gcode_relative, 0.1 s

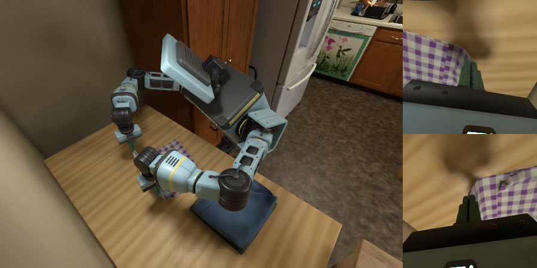R 539 -135 902, 4 0 -100, -100 -2 -4, 2. L 535 157 898, 1 0 -100, 100 4 1, 3. Base. Camera 609 633 1644, -38 -61 -69, -84 55 -2

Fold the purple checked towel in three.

T1 G91 G1 X-8.6 Y0.8 Z5.2 A0.0 B-0.3 C0.0 S3.9
T2 G91 G1 X-7.8 Y-0.1 Z5.1 A-0.2 B-1.0 C0.0 S3.7
